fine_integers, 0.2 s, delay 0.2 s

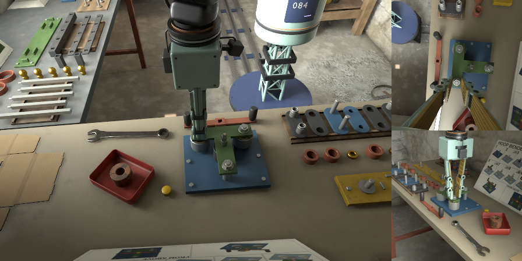R 760 -458 93, -1 0 -100, 100 -4 -1, 28. Camera 1179 -469 562, -65 0 -76, 6 100 -5
76038,-45828,9345,-22681,-21694,68,2812

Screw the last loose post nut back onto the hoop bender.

76019,-45889,9384,-20439,-23822,76,19
